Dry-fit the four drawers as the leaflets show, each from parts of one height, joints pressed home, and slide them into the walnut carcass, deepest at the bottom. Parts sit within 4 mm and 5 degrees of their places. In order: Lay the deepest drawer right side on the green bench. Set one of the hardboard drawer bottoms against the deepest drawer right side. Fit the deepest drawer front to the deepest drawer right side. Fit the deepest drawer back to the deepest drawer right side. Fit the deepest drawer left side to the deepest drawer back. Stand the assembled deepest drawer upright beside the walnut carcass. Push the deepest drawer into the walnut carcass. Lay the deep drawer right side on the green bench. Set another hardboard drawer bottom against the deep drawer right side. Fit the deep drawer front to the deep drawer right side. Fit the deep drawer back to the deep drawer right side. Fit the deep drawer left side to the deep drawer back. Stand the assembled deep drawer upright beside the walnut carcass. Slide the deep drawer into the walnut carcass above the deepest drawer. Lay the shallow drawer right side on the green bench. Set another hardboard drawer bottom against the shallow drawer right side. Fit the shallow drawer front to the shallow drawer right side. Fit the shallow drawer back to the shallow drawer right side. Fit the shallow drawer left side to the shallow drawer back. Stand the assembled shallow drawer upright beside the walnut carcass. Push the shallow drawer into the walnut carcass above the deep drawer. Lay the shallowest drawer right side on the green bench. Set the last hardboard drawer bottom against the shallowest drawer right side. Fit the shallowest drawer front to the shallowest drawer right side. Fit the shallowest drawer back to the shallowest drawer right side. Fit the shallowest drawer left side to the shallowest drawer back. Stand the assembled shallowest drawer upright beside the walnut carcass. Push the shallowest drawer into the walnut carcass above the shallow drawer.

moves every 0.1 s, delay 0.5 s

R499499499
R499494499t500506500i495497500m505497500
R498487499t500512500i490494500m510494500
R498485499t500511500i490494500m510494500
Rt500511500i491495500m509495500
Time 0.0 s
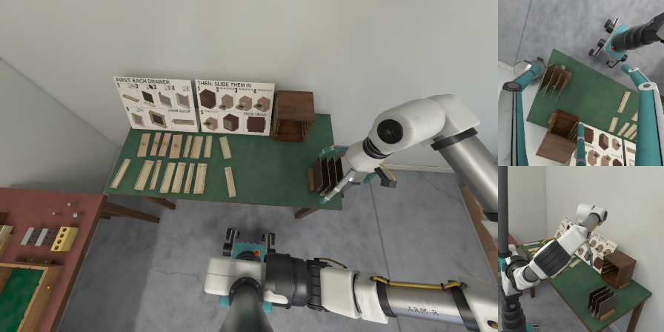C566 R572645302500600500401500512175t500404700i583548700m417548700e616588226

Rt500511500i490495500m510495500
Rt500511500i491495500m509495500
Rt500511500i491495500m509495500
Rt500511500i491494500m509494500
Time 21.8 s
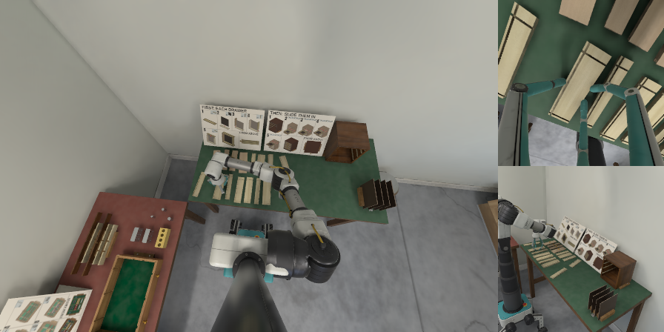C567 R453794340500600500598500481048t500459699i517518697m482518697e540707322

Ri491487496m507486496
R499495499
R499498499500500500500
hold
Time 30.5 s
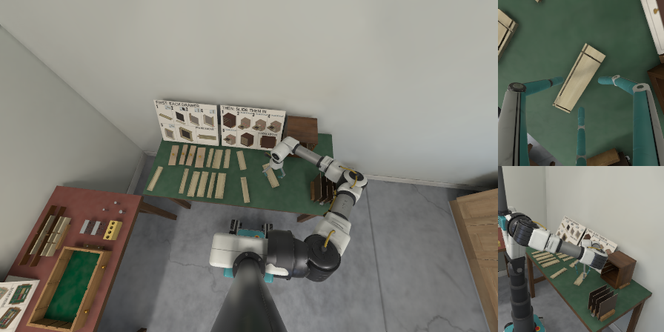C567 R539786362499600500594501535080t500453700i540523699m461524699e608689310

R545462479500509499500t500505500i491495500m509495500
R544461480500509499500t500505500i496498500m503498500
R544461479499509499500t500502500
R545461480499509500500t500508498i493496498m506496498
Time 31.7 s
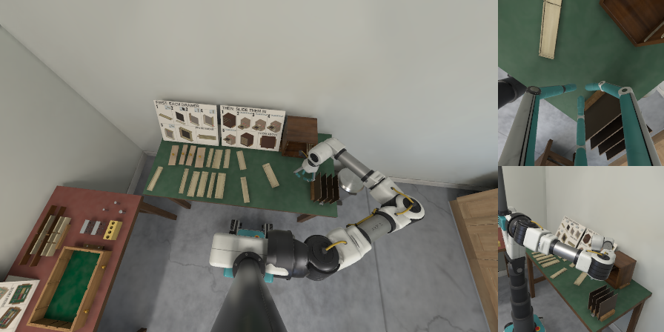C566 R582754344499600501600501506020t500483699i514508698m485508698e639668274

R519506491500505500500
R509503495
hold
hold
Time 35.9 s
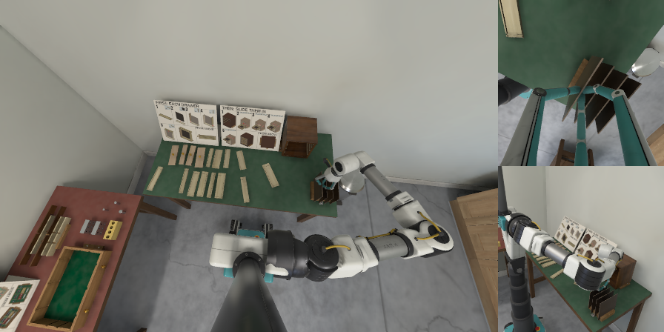C566 R605756333500600500599500489000t500493698i504503698m497503699e644664255

hold
R497498500
R486497504500497499500
R472495510500494499500
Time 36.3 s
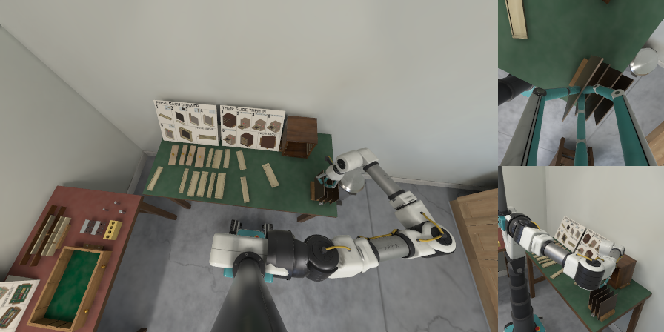C566 R605752333500600500599500489000t500493698i504503698m497503699e644663255

R456494516500491499500e494506532
R447493520500490499500e490507542
R441493521500489499500e486508548
R439494522500488499500e482510551
R438496522500488500500e478511552
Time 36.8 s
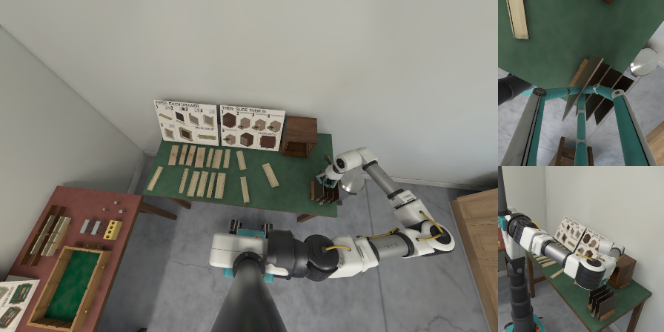C566 R602751335500600500600500491000t500493698i504503698m497503699e643664258

R438499523500488500500
R439501522500488500500
R439503522500488499500
R439505522500488499500
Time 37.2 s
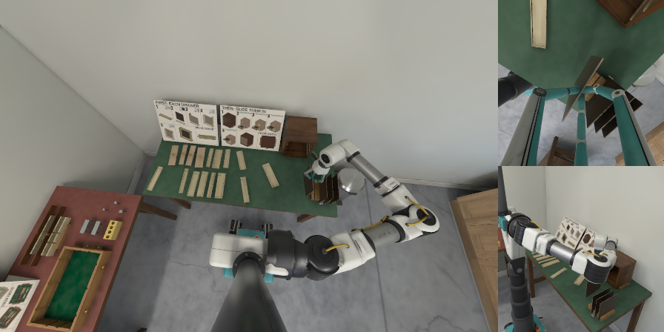C566 R584750342501600499600499504000t500493698i504503698m497503699e639667274

R439507522500488500500
R440509522500488500500
R443511520500489500500
R455515515500491500500
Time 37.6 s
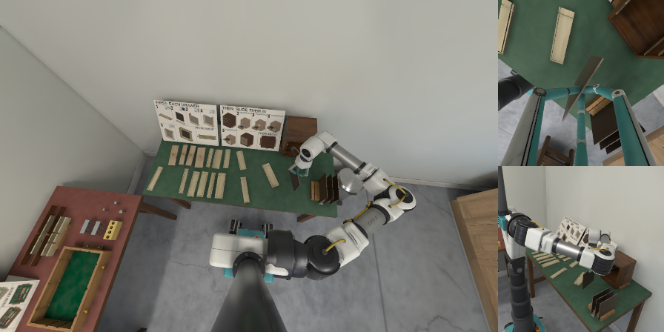C567 R564750350502600499598498518000t500493698i504503698m497503699e629671293

R469517510500494500500
R484513504501497500500
hold
hold
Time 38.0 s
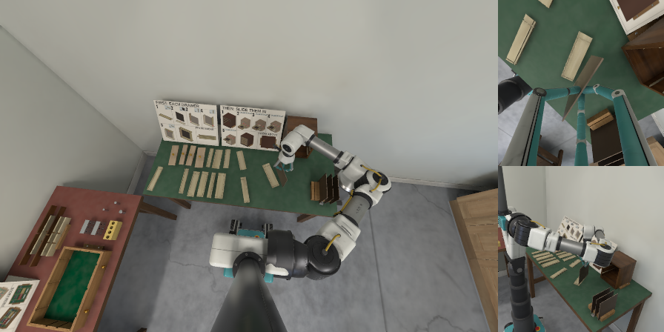C567 R544754357503600499595498532000t500493698i504503698m497503699e615675309

R499499499
hold
hold
R495499498
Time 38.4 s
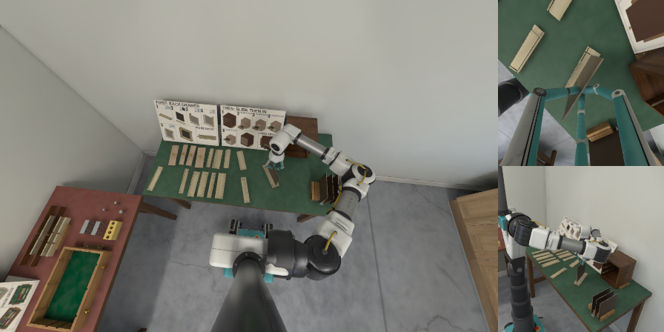C567 R537758360503600499593498537000t500493698i504503698m497503699e610678313

R491499496500500499500
R488500495
R487500495
R490502496
R493503497
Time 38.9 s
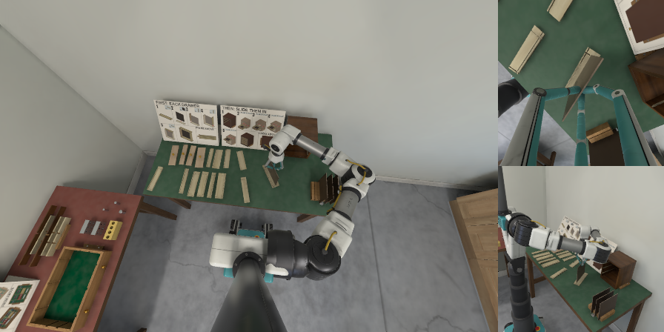C567 R537759360503600499593498536000t500493698i504503698m497503699e610678313

hold
hold
R498499499
hold
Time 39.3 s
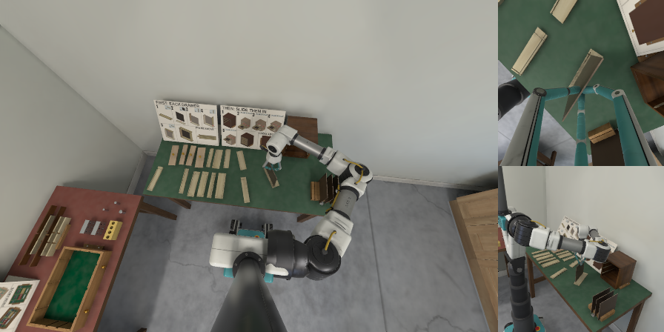C567 R533759358503600499593497537000t500493698i504503698m497503699e607679315

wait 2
R499499499
R499500499
R499501499
R499501499
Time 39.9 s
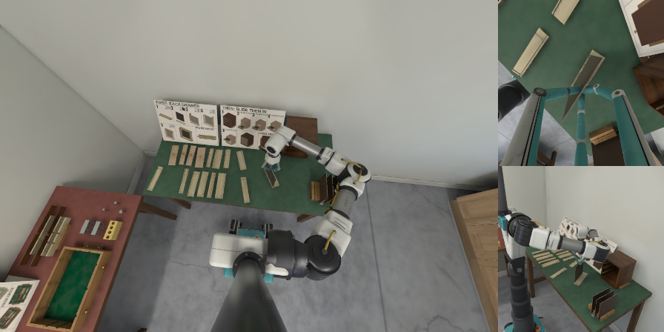C567 R532760358503600499593497537000t500493698i504503698m497503699e607680315

R499501498
R499501498
R499502499
R499502499
R499503499
R498503499
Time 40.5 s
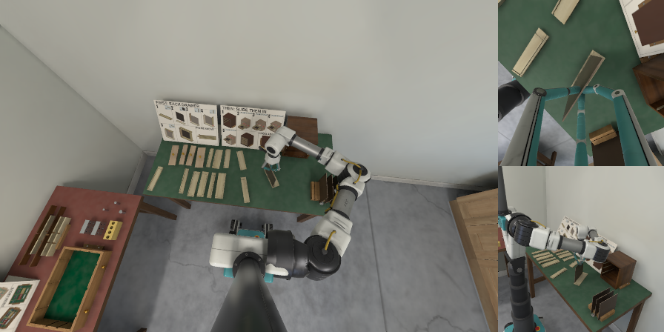C567 R532761358503600499593497537000t500493698i504503698m497503699e607680315

R499503499
R499504499
R499505499
R499506499
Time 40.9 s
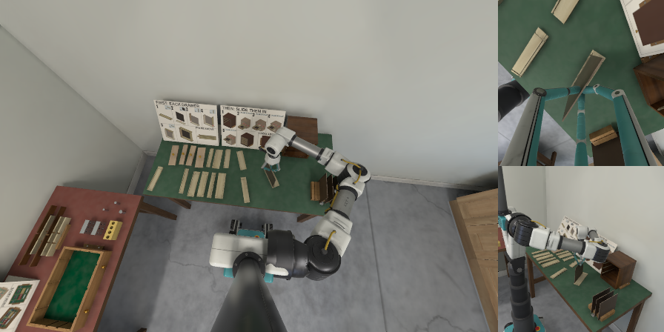C567 R532761358503600499593497537000t500493698i504503698m497503699e607680315

R499507499
R499508499i467479480
R500509499
R500509499
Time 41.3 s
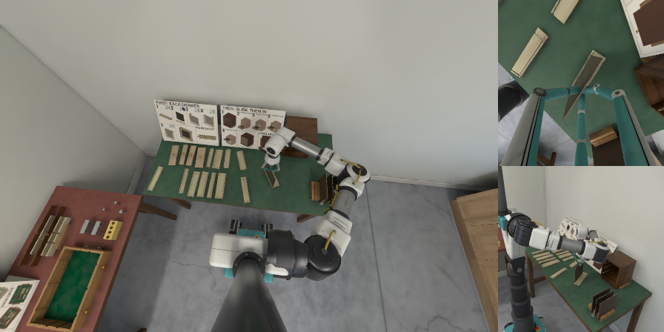C566 R532762359503600499593497537000t500494698i503503698m497503699e607681316

R500510499
R499499500
R499499499
R499499499
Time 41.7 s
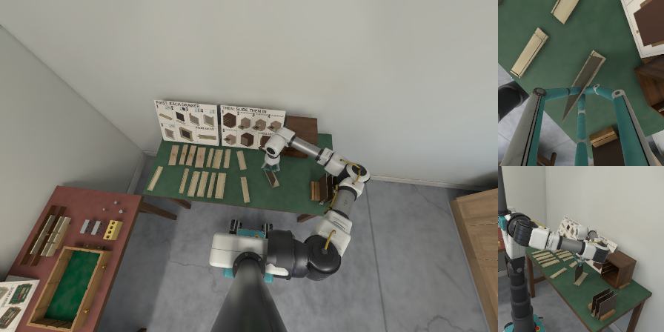C566 R532763359503600500593497537000t500494697i503504698m497504699e607681316

hold
hold
hold
R500500499t500519492i476484487m525484486
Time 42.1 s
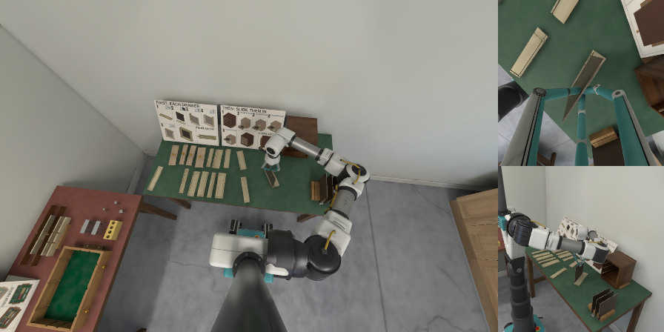C566 R532762359503600499593497537000t500495697i503504698m497504699e606681316

R500500498t500506498i493495497m508495497
Rt500499500i501500500m499500500
Rt500499500i501501500m499500500
Rt500499500i501500500m499500500
Rt500499500i501500500m499500500
Rt500493500i506503500m493503500
Rt500484501i513506500m486506499
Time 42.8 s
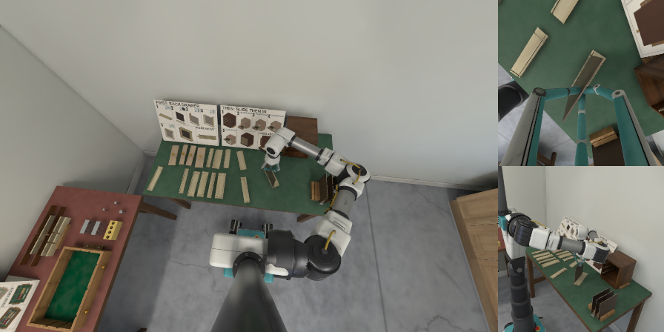C567 R532762358503600499593497537000t500493697i504505699m496505699e607681315

Rt500481501i516508500m483508499
Rt500482501i516508500m484508500
Rt500484501i515508501m485508501
Rt500484500i515508500m485508500
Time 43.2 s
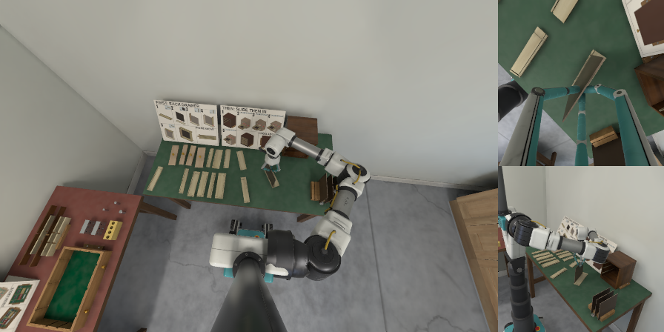C567 R532763358503600499593497537005t500491698i507506699m494506700e607681315

Rt500483500i515508500m485508500
Rt500490500
Rt500497500m495503500
Ri502501500
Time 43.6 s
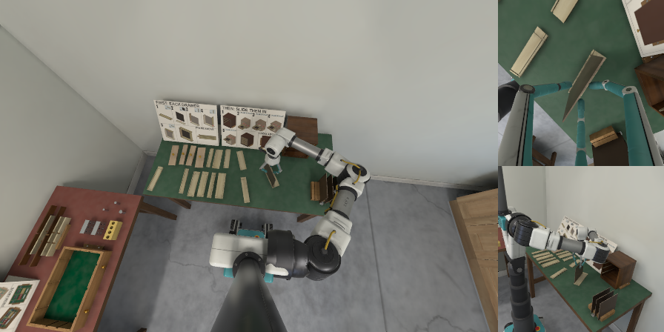C567 R532763358503600499593497537050t500467699i526516699m474515699e607681315

R499497499
R499489499
R498478500
R496466501500501500500
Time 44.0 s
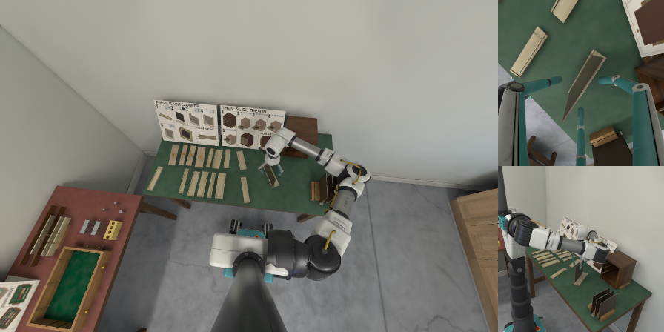C567 R532763358503600499593497537087t500449699i542525699m457524699e607681315

R491461505500502500500
R478465514500505500500
R465477523500508500500
R456496530501510500500
